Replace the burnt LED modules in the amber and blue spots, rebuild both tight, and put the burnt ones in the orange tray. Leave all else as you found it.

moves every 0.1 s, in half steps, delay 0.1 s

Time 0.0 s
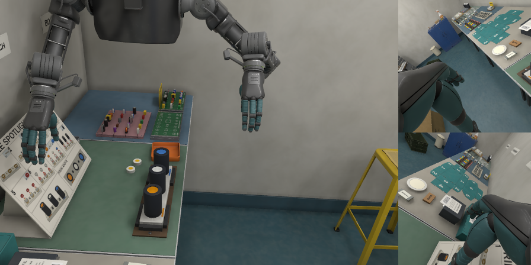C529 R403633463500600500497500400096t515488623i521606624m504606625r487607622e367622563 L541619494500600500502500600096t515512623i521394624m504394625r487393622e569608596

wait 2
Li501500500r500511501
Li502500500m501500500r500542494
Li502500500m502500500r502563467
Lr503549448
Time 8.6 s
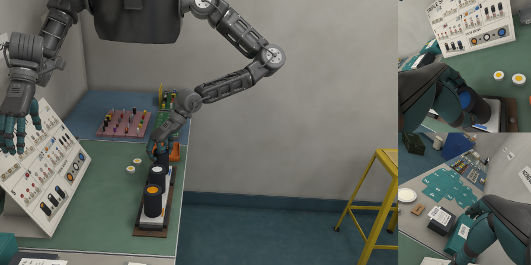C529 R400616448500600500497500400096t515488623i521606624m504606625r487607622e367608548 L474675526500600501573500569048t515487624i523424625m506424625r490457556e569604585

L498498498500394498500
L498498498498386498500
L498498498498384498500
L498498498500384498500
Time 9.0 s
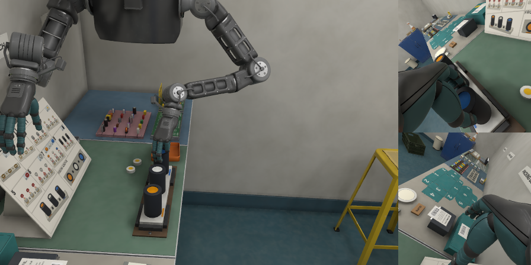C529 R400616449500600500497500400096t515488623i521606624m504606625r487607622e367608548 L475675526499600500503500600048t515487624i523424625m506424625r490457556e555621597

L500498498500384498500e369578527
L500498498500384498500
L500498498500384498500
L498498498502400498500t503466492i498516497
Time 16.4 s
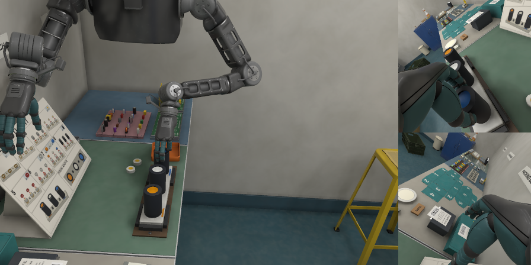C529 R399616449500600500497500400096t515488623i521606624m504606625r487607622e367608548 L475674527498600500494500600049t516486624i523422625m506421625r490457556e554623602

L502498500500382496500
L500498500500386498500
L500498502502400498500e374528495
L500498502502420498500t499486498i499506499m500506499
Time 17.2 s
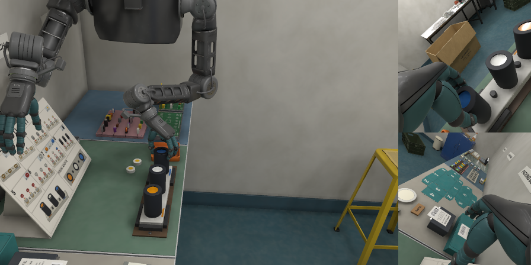C529 R400616448500600500497500400096t515488623i521606624m504606625r487607622e367608548 L475674527500600499407500537052t516488625i524421625m506420625r490457556e511638606

Lt500508500i500490500m500491500r500502504
L498500500500504500500t499506500i500492500r500501505
L500500500500528500500m500496500r500501505
L500500500500558500500m500499500r500501506
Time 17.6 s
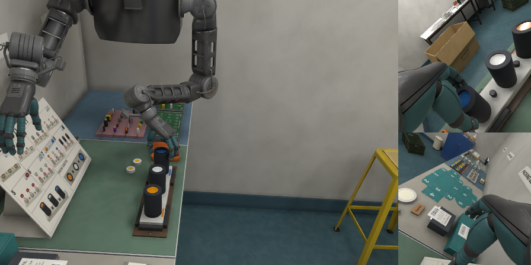C529 R399616448500600500497500400096t515488623i521606624m504606625r487607622e367608548 L474674527500600500410500544068t515495625i524411625m506412625r490458560e513638606

L504500502500584500500e608482506
L504500502500604500500t500499500r500501504
L504500500500612502500t500499500
L502498500500616502500e643436478
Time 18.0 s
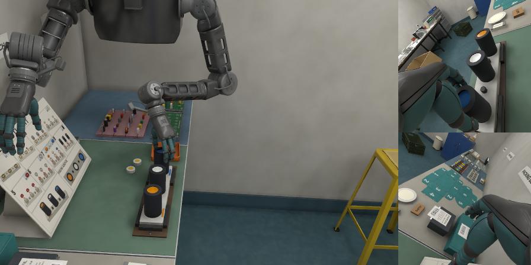C529 R400616448500600500497500400096t515488623i521606624m504606625r487607622e367608548 L475674527500600500460500592068t515495624i524411625m506412625r490460566e538632606

L500498500500616502500
L500498498500616502500
L500500498500614502500e603404436
L500500498500610502500
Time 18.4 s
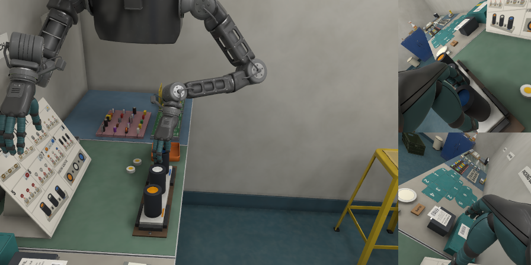C529 R399616449500600500497500400096t515488623i521606624m504606625r487607622e367608548 L475675527501600500541500591068t515495624i524411625m506412625r490460566e563615596

L502498496500602502500
L502498496502590502500
L500498496502582502500
L500498496500580504500e503456432
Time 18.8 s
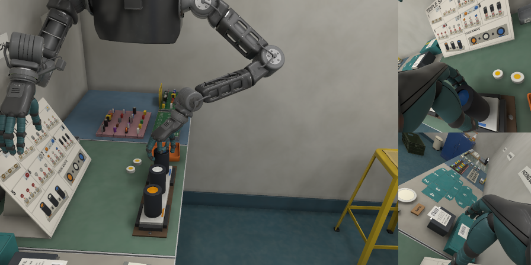C529 R400616448500600500497500400096t515488623i521606624m504606625r487607622e367608548 L476674527501600500589499545068t515495624i524411625m506412625r490460566e571601582

L498498496500580504500e495458426
L500500494500580502500e483470427
L498498494500588500500
L496498498500596500500
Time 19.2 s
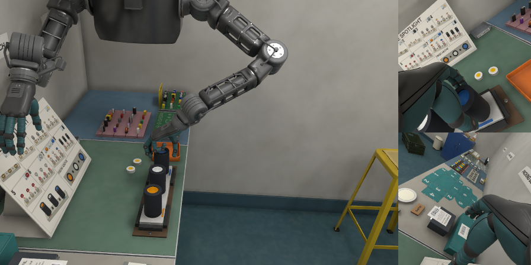C529 R400616448500600500497500400096t515488623i521606624m504606625r487607622e367608548 L476674526500600499600500496068t515495624i524411625m506412625r490460566e570595571

L496498498500604500500
L496500498500612500500
L496500498500616500500e423508425
L496500500500616500500
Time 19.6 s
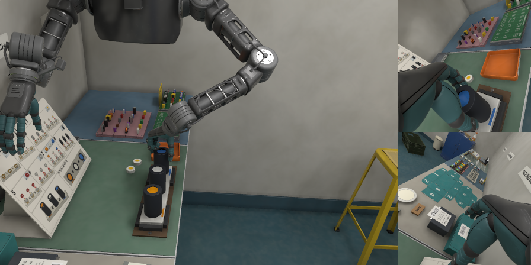C529 R400616448500600500497500400096t515488623i521606624m504606625r487607622e367608548 L475674526499600499561500420068t515495624i524411625m506412625r490460566e555598554

L498500498500614500500
L500500500500616498500t500498500i500502500m500502500
L500500500498616498500t500495500i500505500m500505500e428488449
L498500500498614498500i500505500m500505500
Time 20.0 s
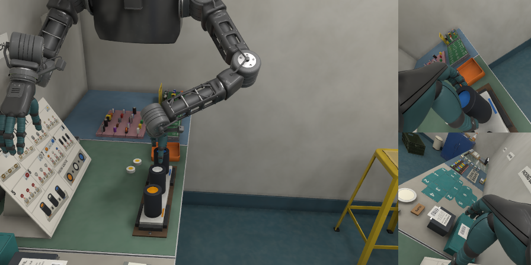C529 R399616448500600500497500400096t515488623i521606624m504606625r487607622e367608548 L474674527499600500482500402064t515493624i524413625m506414625r490460566e539597543

L500500500498598498500t500496500i500505500m500505500
L498500502500576498500t500496500i500505500m500505500e465480475
L500500500500546500500t500496500i500505500m500505500
L500500498t500496500i500505500m500505500
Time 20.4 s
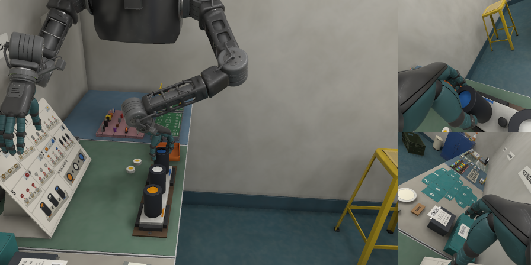C529 R399616448500600500497500400096t515488623i521606624m504606625r487607622e367608548 L474674527500600500432500427053t515488624i524419625m506420625r490460566e532593537

Lt500496500i500501500m500501500
Li500502500m500502500
Lt500489499i499505500m500505499r500500497
Lt501483498i499509499m500509498
Lr500500497
